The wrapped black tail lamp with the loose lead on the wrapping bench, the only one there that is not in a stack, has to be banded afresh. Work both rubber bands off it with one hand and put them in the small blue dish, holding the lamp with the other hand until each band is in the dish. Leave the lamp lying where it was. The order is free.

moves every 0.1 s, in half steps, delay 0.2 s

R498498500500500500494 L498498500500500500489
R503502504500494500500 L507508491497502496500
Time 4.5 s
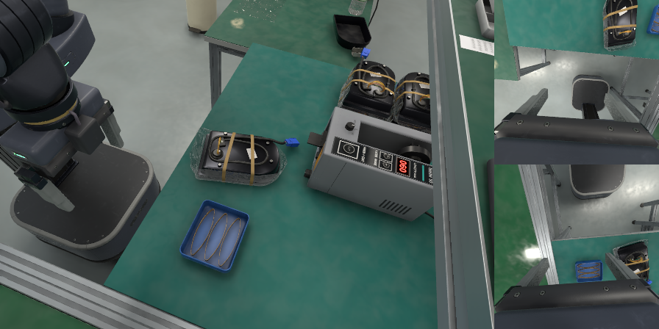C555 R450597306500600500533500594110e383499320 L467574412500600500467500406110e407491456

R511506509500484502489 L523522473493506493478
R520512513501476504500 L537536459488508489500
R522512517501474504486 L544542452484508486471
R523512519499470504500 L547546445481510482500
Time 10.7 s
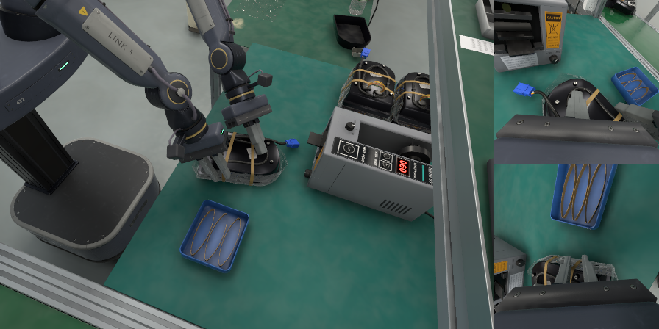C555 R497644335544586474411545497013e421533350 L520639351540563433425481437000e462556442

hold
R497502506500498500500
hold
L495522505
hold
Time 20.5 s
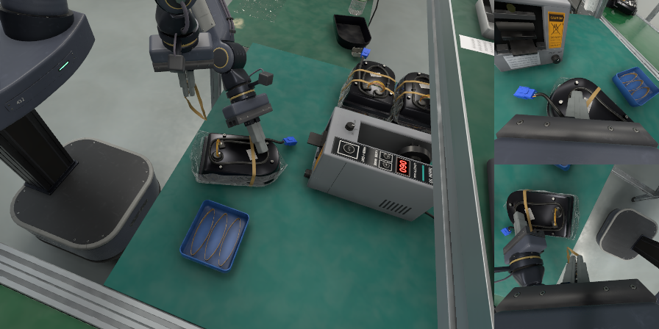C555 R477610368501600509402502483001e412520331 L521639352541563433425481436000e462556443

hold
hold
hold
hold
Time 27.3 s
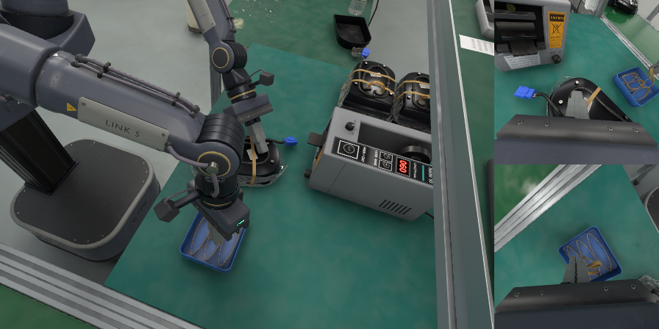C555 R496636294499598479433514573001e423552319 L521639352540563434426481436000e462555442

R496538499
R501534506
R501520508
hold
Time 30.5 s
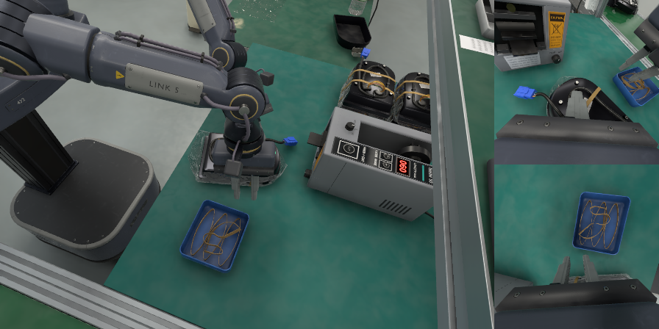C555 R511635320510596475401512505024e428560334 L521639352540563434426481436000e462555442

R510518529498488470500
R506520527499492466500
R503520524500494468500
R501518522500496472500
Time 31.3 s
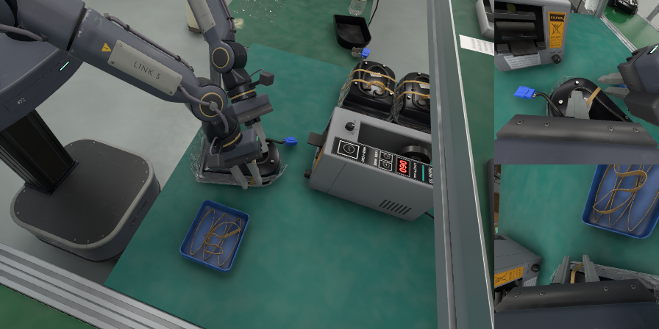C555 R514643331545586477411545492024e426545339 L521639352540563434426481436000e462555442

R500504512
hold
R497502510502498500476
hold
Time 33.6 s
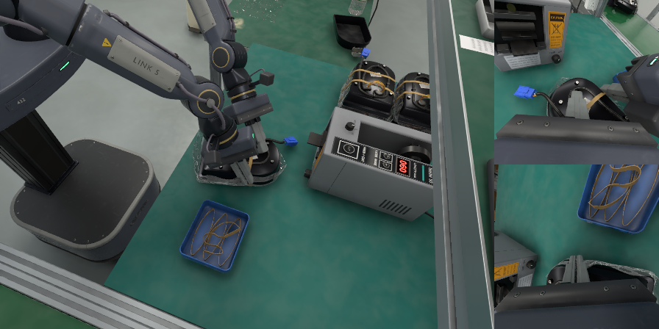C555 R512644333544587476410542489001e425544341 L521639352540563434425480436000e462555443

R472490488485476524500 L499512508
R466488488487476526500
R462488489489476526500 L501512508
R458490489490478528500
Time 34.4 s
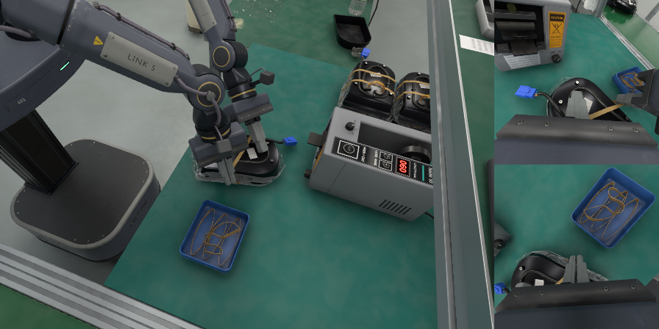C555 R500642332523594474411509455001e424541335 L521639352539563433425480437000e462556444

R444494485492472529500 L504516512
R441494484492472531500 L504518512
R441494484492472529500 L504520512
R441494484494470527500
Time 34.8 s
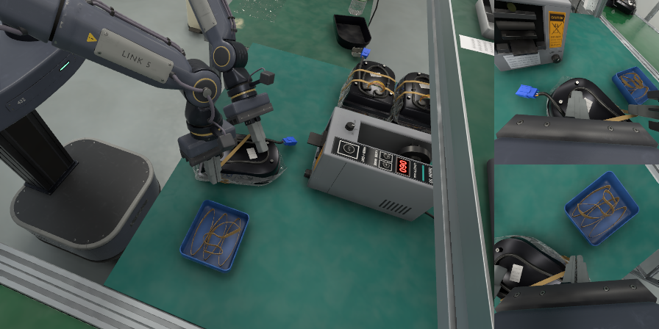C555 R492642331511595473422492438001e423539333 L521639352539563433425480437000e462556444

R441494482496468527500 L502522514
R437494480495468525500
R429496483497472521500
R419498487500478518500
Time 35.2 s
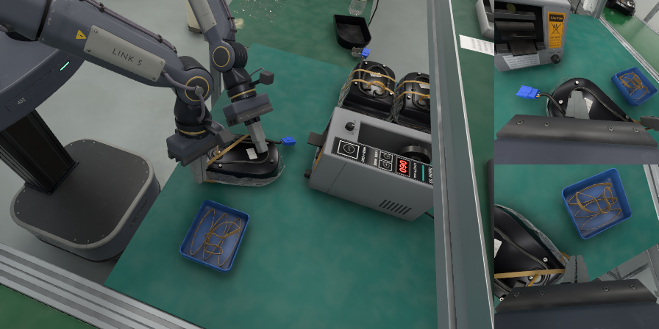C555 R483641331504596472440480423001e421537331 L521639352539562432425479437000e462556444

R413500498504486514500
R413500512506496511500
R421500531508510511500
R431502546513520508500
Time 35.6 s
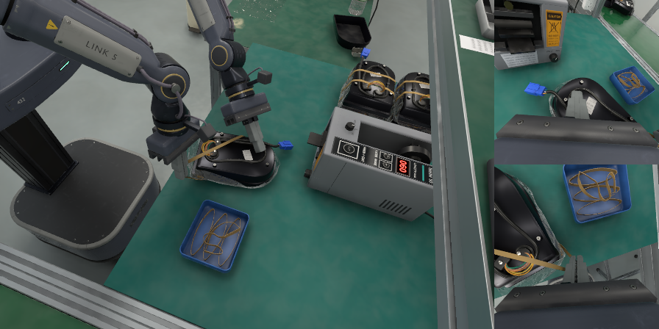C555 R472640334505597476451482415001e417530327 L519638351538563432425478438000e462556445

R441502556517524508500
R448502564521524509500
R463500568523522507500
R480498573527520504500 L514520516
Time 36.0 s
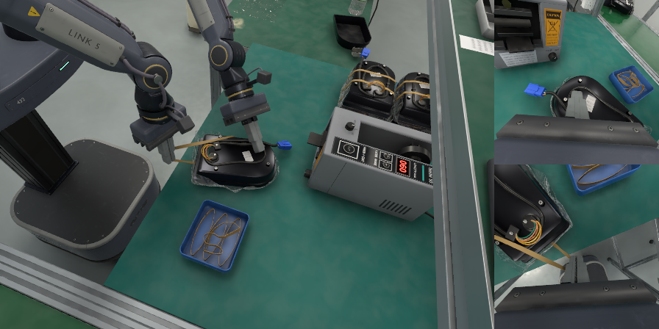C555 R464641345503599487439492421001e415526327 L519639351538563432425479437000e462556445

R488498578529516506500
R497498581531514506500 L514518516
R501498585533514506500 L516516514
R505498580531514506500 L516514512
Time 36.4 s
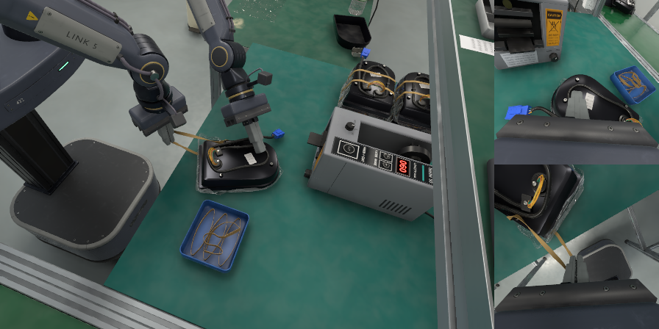C555 R463640360502600506428506431001e415526326 L519639352539563433425479437000e462556444

R512496577529512506500
R524490569525510505500
R532480558521508505500
R536466544515506504500
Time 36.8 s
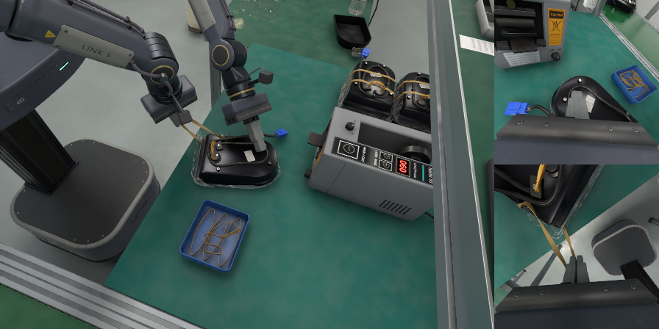C555 R467640374502597525421517441001e417532323 L520639353538564433425479437000e462556445

R529450520507508505500
R518438502497514506500 L506514499
R512428486491518507500
R507426477487520508500
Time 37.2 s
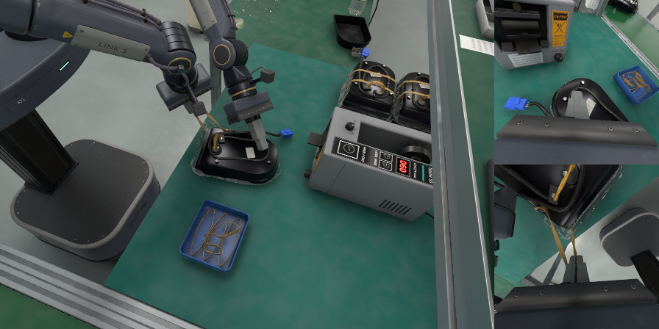C555 R475633380502595531416519449001e419536324 L521639354539564434426480436000e462555444

R505428463481524507500
R502430457479526507500
R498438458479526507500
R497450462480522505500
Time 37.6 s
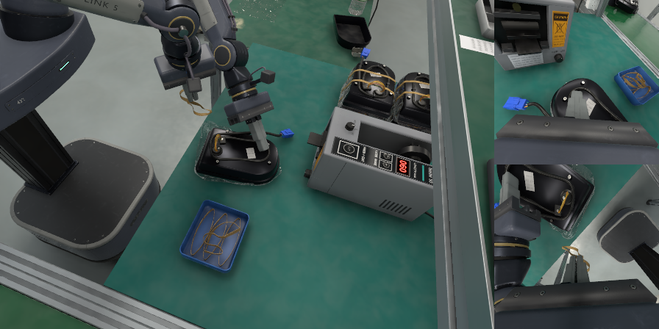C555 R477618374501598520408509461001e415526328 L521639353540564434425480436000e462556444

R497470478488514502500
R499490492 L498512500
hold
hold
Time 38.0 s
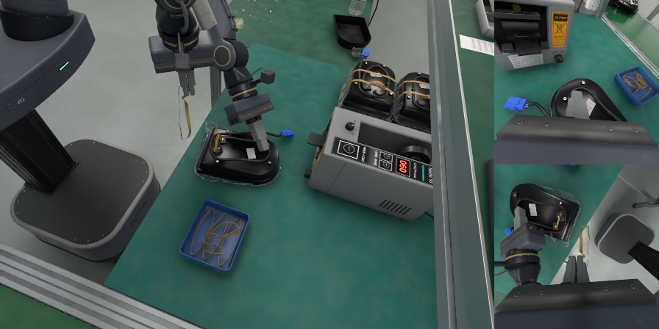C555 R477610368501600509404503473001e411519332 L522639353540563434425481436000e462556444

hold
hold
hold
hold
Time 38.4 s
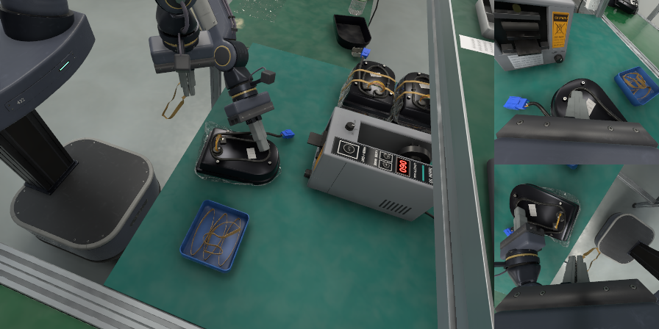C555 R477610368501600509404503473001e412519332 L522639353540563434426481436000e462556444

hold
hold
hold
hold
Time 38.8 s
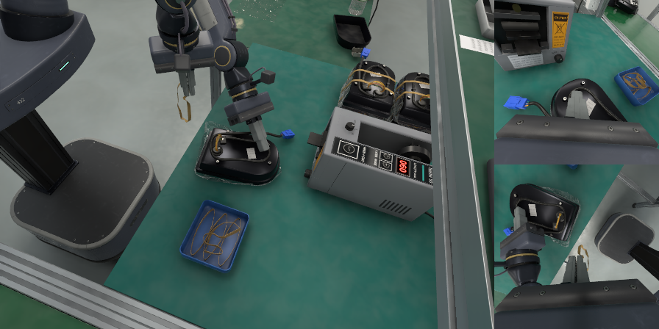C555 R477610368501600509404503473001e412519332 L522639353540563434425481436000e462556444

hold
hold
hold
hold
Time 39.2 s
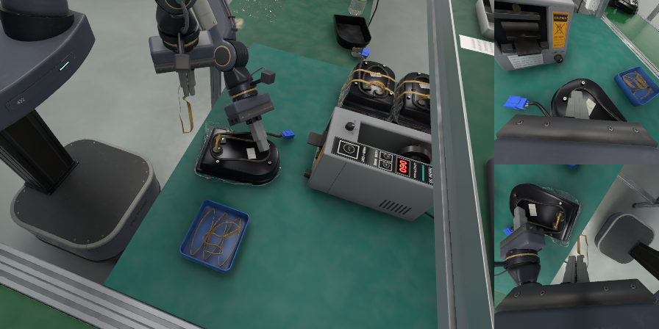C555 R477610368501600509404503473001e412519332 L522639353540563434426481436000e462556444

hold
hold
hold
hold
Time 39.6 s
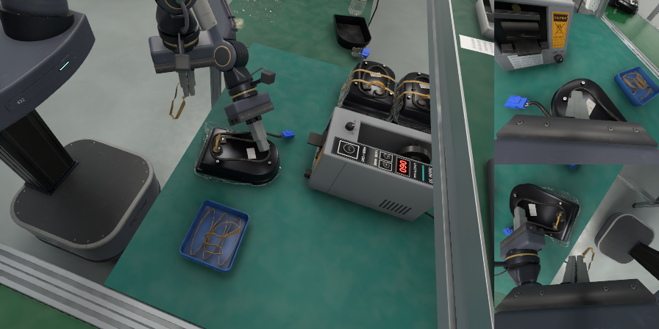C555 R477610368501600509404503473001e412519332 L522639353540563434425481436000e462556444

hold
hold
hold
hold
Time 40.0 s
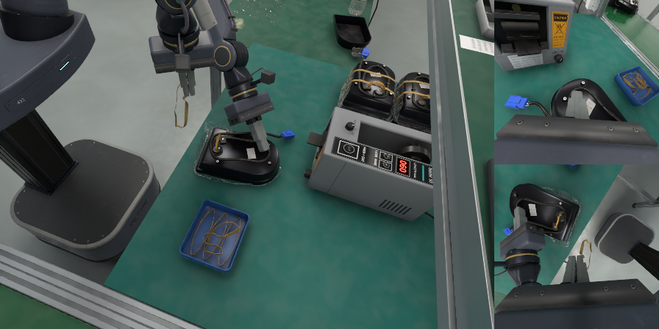C555 R477610368501600509404503473001e412519332 L522639353540563434425481436000e462556444

hold
hold
hold
hold
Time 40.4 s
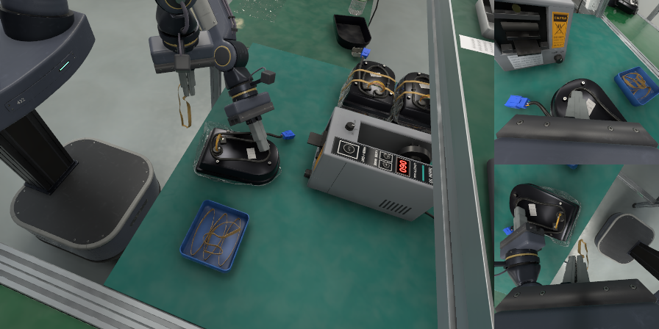C555 R477610368501600509404503473001e412519332 L522639353540563434425481436000e462556444

hold
hold
hold
hold
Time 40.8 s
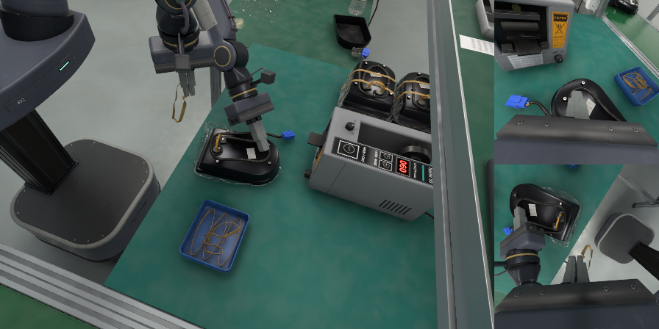C555 R477610368501600509404503473001e412519332 L522639353540563434425481436000e462556444

hold
hold
hold
hold
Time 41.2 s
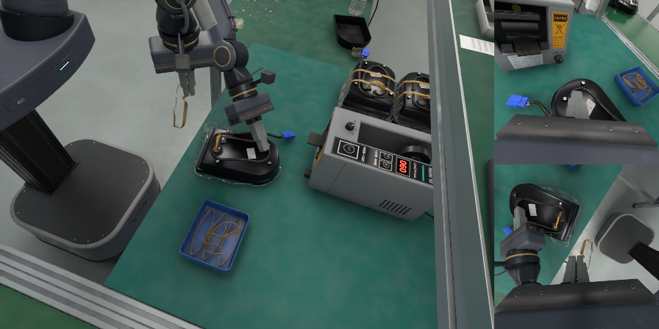C555 R477610368501600509404503473001e412519332 L522639353540563434425481436000e462556444

hold
hold
hold
hold
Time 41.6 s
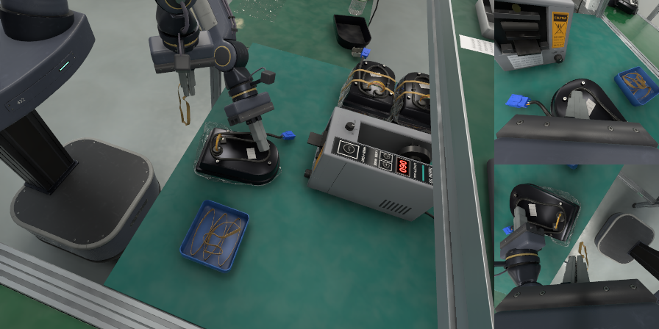C555 R477610368501600509404503473001e412519332 L522639353540563434425481436000e462556444

hold
hold
hold
hold
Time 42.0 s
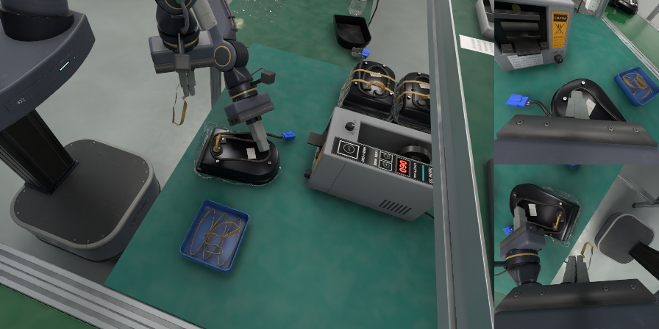C555 R477610368501600509404503473001e412519332 L522639353540563434425481436000e462556444

hold
hold
hold
hold
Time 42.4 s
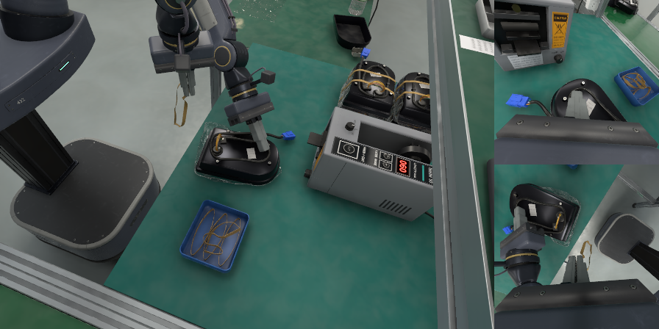C555 R477610368501600509404503473001e412519332 L522639353540563434425481436000e462556444

hold
hold
hold
hold
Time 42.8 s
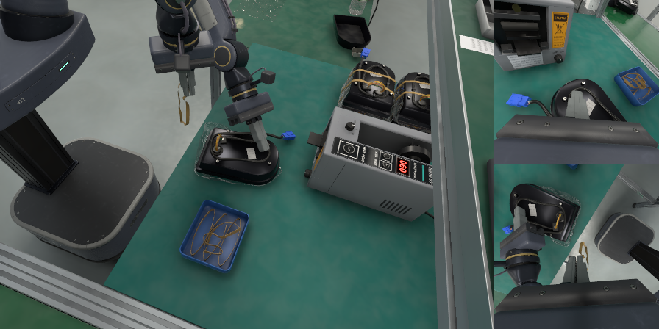C555 R477610368501600509404503473001e412519332 L522639353540563434425481436000e462556444

hold
hold
hold
hold
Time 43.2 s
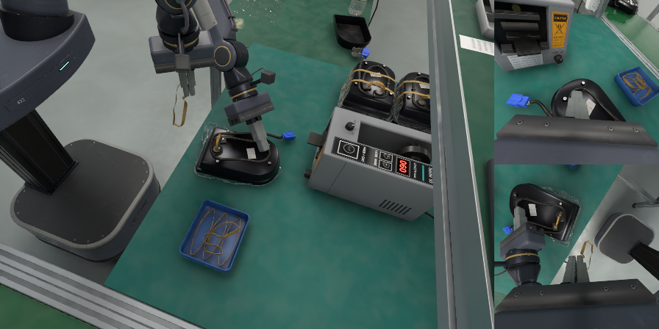C555 R477610368501600509404503473001e412519332 L522639353540563434425481436000e462556444

hold
hold
hold
hold
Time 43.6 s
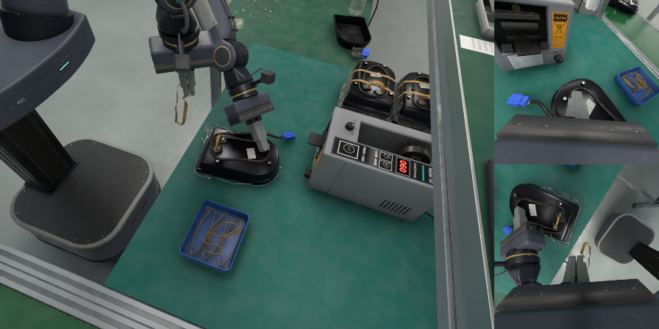C555 R477610368501600509404503473001e412519332 L522639353540563434425481436000e462556444

hold
hold
hold
hold
